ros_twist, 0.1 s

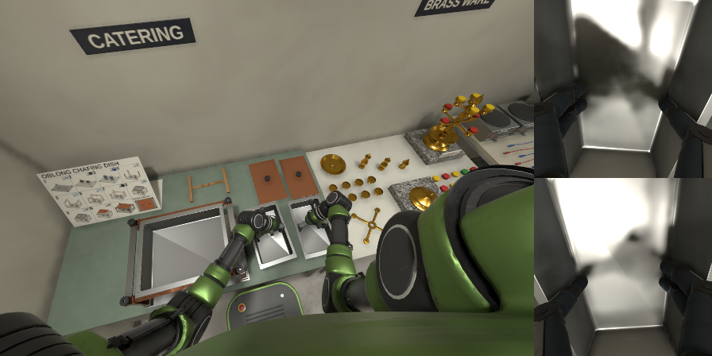R 368 -302 68, 0 0 -100, -2 -100 0, 94, tips 0 -56 147, 12 55 148, -12 55 148. L 382 -101 75, 0 0 -100, 6 -100 0, 94, tips 0 56 146, 12 -55 148, -12 -55 148. Base. Camera 100 -19 1026, 51 -13 -85, -25 -97 0

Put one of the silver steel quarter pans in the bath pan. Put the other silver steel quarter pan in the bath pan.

right_twist: {linear: {x: 0.000, y: 0.000, z: 0.000}, angular: {x: 0.00, y: 0.00, z: 0.00}}
right_gripper: {position: 0.126}
right_thumb: {thumb_x: 0.000, thumb_y: -0.011, thumb_z: 0.000}
right_index: {index_x: 0.000, index_y: 0.010, index_z: 0.000}
right_middle: {middle_x: 0.000, middle_y: 0.010, middle_z: 0.000}
left_twist: {linear: {x: 0.010, y: 0.009, z: 0.210}, angular: {x: 0.02, y: 0.02, z: -0.10}}
left_gripper: {position: 0.126}
left_thumb: {thumb_x: 0.000, thumb_y: 0.000, thumb_z: -0.010}
left_index: {index_x: 0.000, index_y: -0.017, index_z: -0.010}
left_middle: {middle_x: 0.000, middle_y: -0.017, middle_z: -0.010}
cmd_vel: {linear: {x: 0.000, y: 0.000}, angular: {z: 0.00}}
